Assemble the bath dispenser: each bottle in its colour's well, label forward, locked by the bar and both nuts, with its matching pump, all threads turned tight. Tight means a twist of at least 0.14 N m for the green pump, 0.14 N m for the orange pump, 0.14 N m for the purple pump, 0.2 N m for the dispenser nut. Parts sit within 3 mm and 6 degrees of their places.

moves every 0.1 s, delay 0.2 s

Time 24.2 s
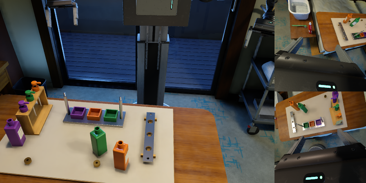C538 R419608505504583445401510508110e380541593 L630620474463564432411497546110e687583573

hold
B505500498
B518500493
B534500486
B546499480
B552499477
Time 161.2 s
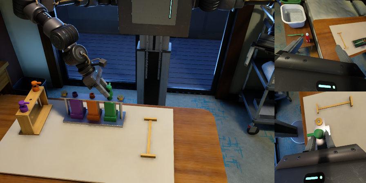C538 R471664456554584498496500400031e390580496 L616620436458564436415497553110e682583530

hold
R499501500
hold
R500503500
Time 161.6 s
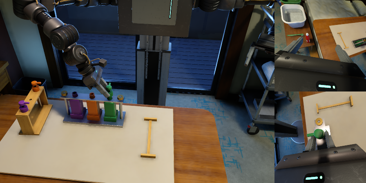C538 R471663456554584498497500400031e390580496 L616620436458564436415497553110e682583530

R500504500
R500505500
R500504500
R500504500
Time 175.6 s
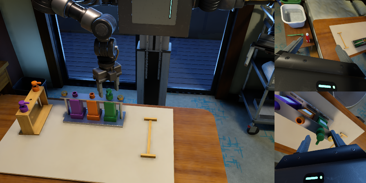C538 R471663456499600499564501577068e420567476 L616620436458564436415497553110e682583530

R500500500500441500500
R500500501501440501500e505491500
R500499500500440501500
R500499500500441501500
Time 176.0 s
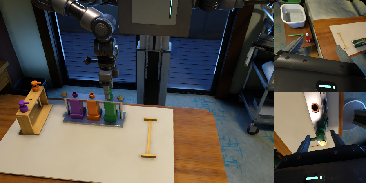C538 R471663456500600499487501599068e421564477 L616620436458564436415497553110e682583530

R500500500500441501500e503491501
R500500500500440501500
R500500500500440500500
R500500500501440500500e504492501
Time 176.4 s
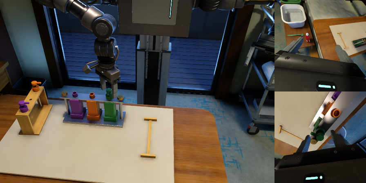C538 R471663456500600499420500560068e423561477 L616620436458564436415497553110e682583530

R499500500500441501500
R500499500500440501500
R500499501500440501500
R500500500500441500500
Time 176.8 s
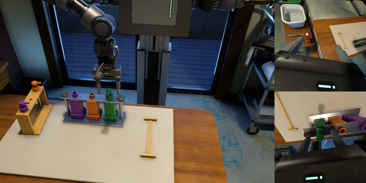C538 R471663456500600499402499482068e425558477 L616620436458564436415497553110e682584530

R500500500500441500500e500500500
R499500500500441501500
R499500500500440501500
R500500500501441501500e500498500
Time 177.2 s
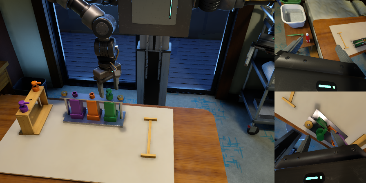C538 R471663456500600499437499422068e426557477 L616620436458564436415497553110e682583530

R501499500501440501500e498504499
R500500500500440500500
R499500500500441500500
R499500501500441501482e507490501
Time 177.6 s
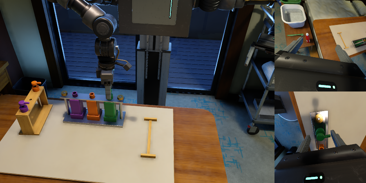C538 R472662456499600499513499401068e426557477 L616620436458564436415497553110e682583530

R500500501500441501500
R501499500500444501500
R500500500501463500500
hold
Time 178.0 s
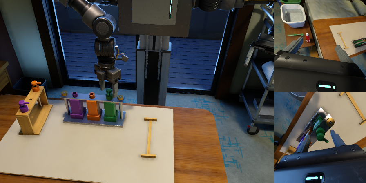C538 R471663456499600499586500449053e428554477 L617620436458564436415497553110e682583530

R499500500500497500500
R500500500500500500466
hold
hold
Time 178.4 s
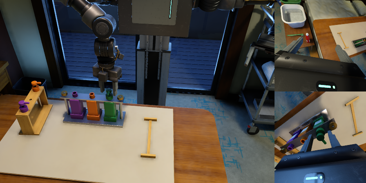C538 R471663456500600499592500462036e428554477 L616620436458564436415497553110e682583530

hold
hold
R499499500499500500492
hold
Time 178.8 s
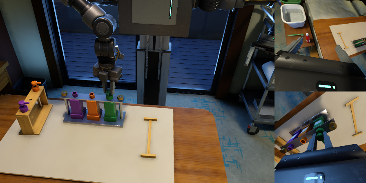C538 R471663456500600499592500461022e428554477 L616620436458564436415497553110e682583530

hold
R500500500
hold
R500500500500511500500
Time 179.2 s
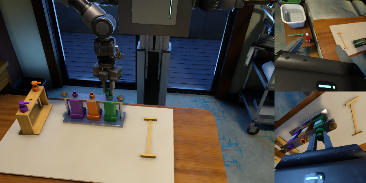C538 R471662456500600499592500462022e428554478 L616620436458564436415497553110e682583530

R500500500500531500500
R500500500500547500500e497504499
R500500500500553499500
R500500500500554499500
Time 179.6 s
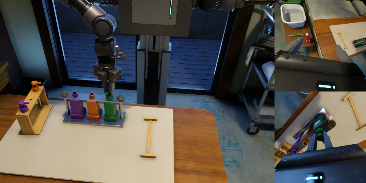C538 R471663456499600499574500432022e427555477 L616620436458564436415497553110e682583530

R500500500499554499500
R500500500499555499500e496506500
R500500500499554499500
R500500500499554499500
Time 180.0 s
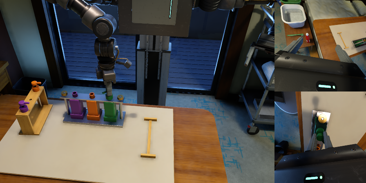C538 R471663456499600500518500402022e426558477 L616620436458564436415497553110e682583530

R500500499499554499500
R500500499499554499500
R500500499499554500500e496505500
R500500500499554500500
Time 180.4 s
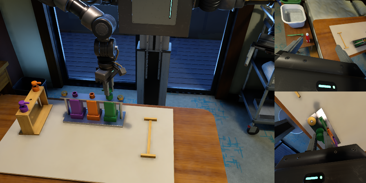C538 R471663456500600500447500415022e423560477 L616620436458564436415497553110e682583530

R500500500499554500500
R500500500499553500500
R499500500500554500500e499505499
R499500500500549499500
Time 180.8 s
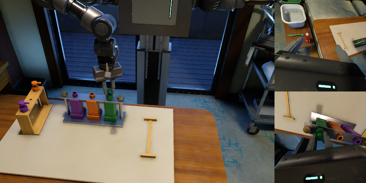C538 R472663456500600499404500473022e422563477 L616620436458564436415497553110e682583530

R499500500500538499500
R500500500499531500500
R500500500499528500500
R500500500500522500500
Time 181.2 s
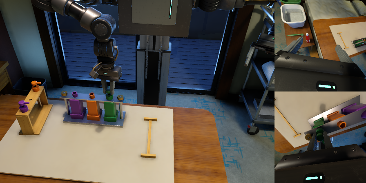C538 R471663456500600499405501532022e420566477 L616620436458564436415497553110e682583530

hold
R500500500500504500500
hold
hold
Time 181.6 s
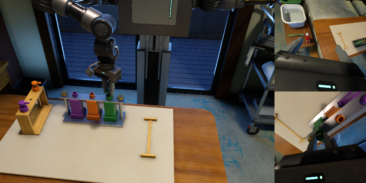C538 R471663456500600499416501554022e420567476 L616620436458564436415497553110e682583530

R500500500500501500518
hold
hold
hold
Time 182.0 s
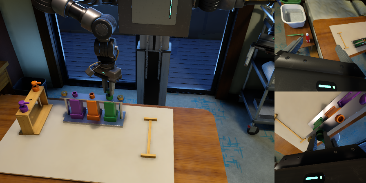C538 R471663456500600498416501554029e420567476 L616620436458564436415497553110e682583530

R500499500
R500496501
R499491501
R493485502499499500500e495486507
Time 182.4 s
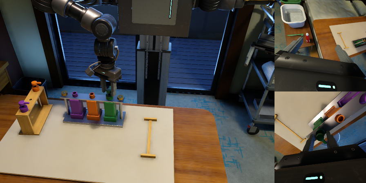C538 R471662456500600498416501555040e420567477 L616620436458564436415497553110e682583530

R486481504498497501516
R473481508496495503500
R462484512494493504500
R451490514492491504500
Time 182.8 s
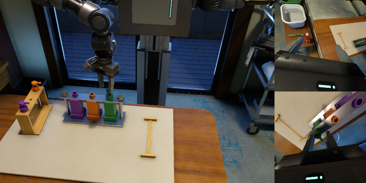C538 R468657457499600496415501552040e418562479 L617620436458564436415497553110e682583530

R445495516491490504500
R442500517491490505500e454501539
R442501517491489505500
R444502517491489504500
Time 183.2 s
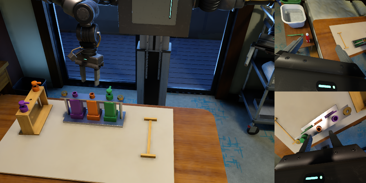C538 R445653463494598483408501540056e398559494 L616620436458564436415497553110e682583530

R444501517490489504500
R444501518490490504500
R443501518490490503500
R444502517490490503500e462534585
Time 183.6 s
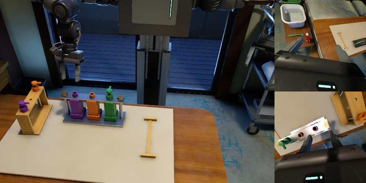C538 R423654469493595469403501525056e378566516 L616620436458564436415497553110e682583530

R444502517489489503500e472538590
R446505516490490503500
R449508516490490502500
R456513514491491501500
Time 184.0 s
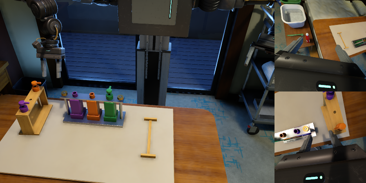C538 R401655475496589455401501511056e365581551 L616620436458564436415497553110e682583530

R464517511493493501500
R477516507496496501500
R488513503498498501500
R495508501
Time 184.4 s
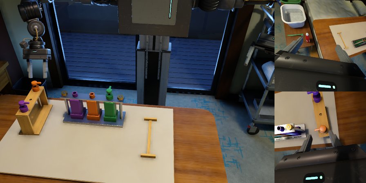C538 R386661479500585447400501502056e365593573 L616620436458564436415497553110e682583530

R499503500499499500500
hold
hold
hold
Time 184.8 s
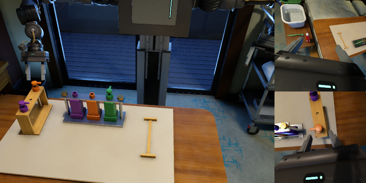C538 R385663479500584446400500500056e366594575 L616620436458564436415497553110e682583530

R500501498500500500492
R500504497
R500508494
R500512492
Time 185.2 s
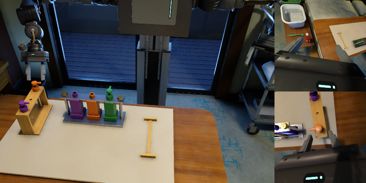C538 R385663479500584446400501500048e365594574 L616620436458564436415497553110e682583530

R500513491500500501500
R500513491
R500510493
R501507496500499500500
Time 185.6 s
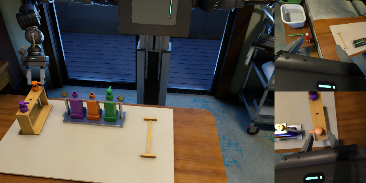C538 R385667476500584446400500500048e365592570 L616620436458564436415497553110e682583530

R500503498
hold
R500500500
R500500500500500500476
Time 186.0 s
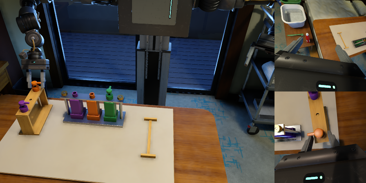C538 R385670474500584446400500499048e365591567 L616620436458564436415497553110e682583530

hold
hold
hold
hold
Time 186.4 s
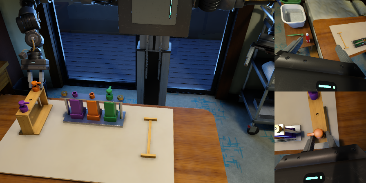C538 R385670474500584446400500499031e365591567 L616620436458564436415497553110e682583530

hold
hold
R501500500500500500490
hold
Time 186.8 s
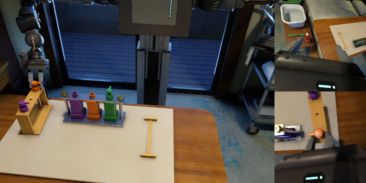C538 R385670474500584446400500499031e365591567 L616620436458564436415497553110e682583530

hold
hold
hold
hold
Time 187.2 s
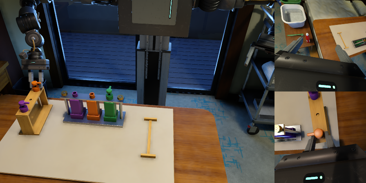C538 R385670474500584446400500499031e365591567 L616620436458564436415497553110e682583530

R499496501
R499491501
R500483500
R501476500
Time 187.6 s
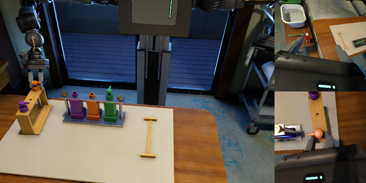C538 R385668474500584446400500499031e365591568 L616620436458564436415497553110e682583530

R500469499
R500465500
R500463500
R501464500
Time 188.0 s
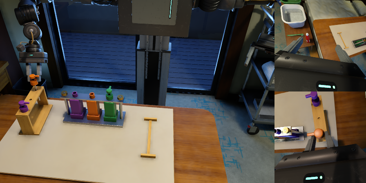C538 R385659474500584446400500499031e365591569 L616620436458564436415497553110e682583530

R506465498500496500500
R513468495500491500500
R525474492500484500500
R536478489500477500500
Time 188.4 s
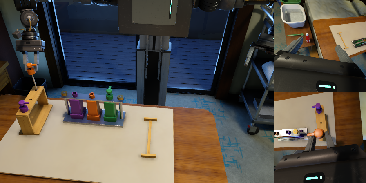C538 R387643474503584446400500494031e365589568 L616620436458564436415497553110e682583530

R547483486500470500500
R554486484500465500500
R557490484501463500500
R556492484500462499500
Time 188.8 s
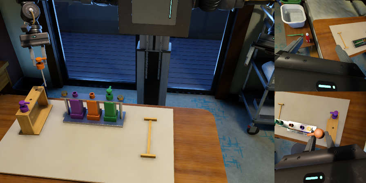C538 R401637470519584449407499464031e364585562 L616620436458564436415497553110e682583530

R556495485500462499500e507479454
R555498486500463499500e511477450
R554500487500463500500e514479446
R553501487500463500500
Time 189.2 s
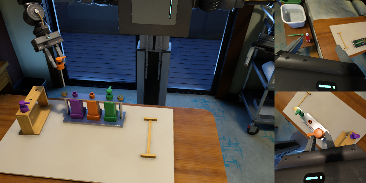C538 R427634464544584469442500419031e367575541 L616620436458564436415497553110e682584530

R548503488500467499500
R542504490500472499500
R530504493500480499500
R519503496499486500500
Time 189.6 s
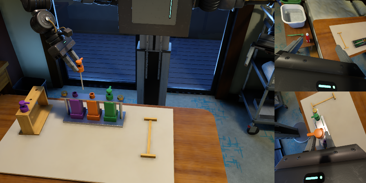C538 R446635459553584492484500401031e376569519 L616620436458564436415497553110e682583530

R508502499499493500500
R502500500
hold
hold
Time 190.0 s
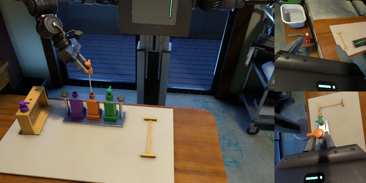C538 R451636458554584498497499400031e379568513 L616620436458564436415497553110e682583530

R500500500
R500501500
R500503500
R500508500
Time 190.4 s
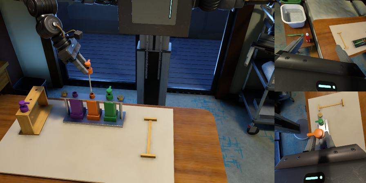C538 R451636458554584498497499400031e379569513 L616620436458564436415497553110e682583530

R500513500501500500500
R500520500
R500527500
R500534500e502513494
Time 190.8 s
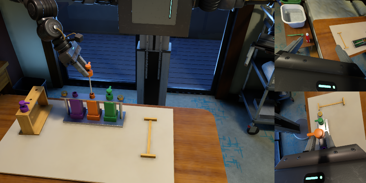C538 R451641458554584499497500400031e379571512 L616620436458564436415497553110e682583530

R499538500
R499537500
R500533500
R500526500
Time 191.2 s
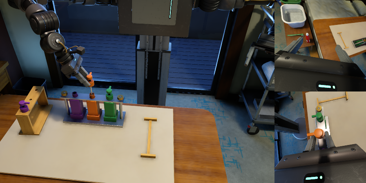C538 R451653458554584499497501400031e380575510 L616620436458564436415497553110e682583530

R500518500
R500510500
hold
hold
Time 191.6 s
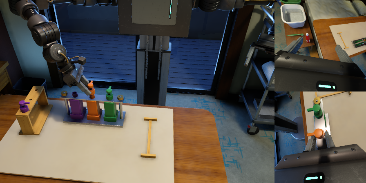C538 R451663458554584499497500400031e380581508 L616620436458564436415497553110e682583530

hold
hold
hold
R500501500
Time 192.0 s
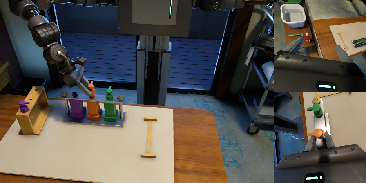C538 R451663458554584498497500400031e380582508 L616620436458564436415497553110e682583530

R500502500
R500504501
R500504501
R500505501
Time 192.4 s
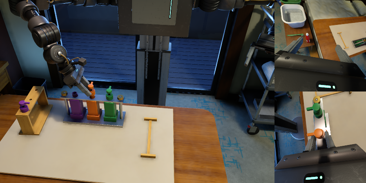C538 R451664458554584499497500400031e380582508 L616620436458564436415497553110e682583530

R500504500
R500504500
R500503500499500500500
hold
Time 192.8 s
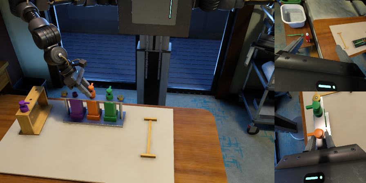C538 R451666458554584499497500400031e380583508 L616620436458564436415497553110e682583530

hold
hold
R500501500500508500500
R500501501500516500500
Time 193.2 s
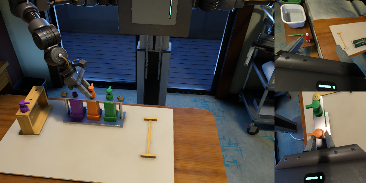C538 R451666458554584498497500400031e380583508 L616620436458564436415497553110e682583530

R500501501500521500500
R500501501500522500500
R500501501500522500500
R500501501500522500500e495502511
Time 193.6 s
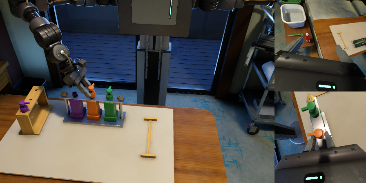C538 R451666459553584487476499403031e377585512 L616620436458564436415497553110e682583530

R500501501500522500500
R500501500501521500512
R500501500501514500500
hold
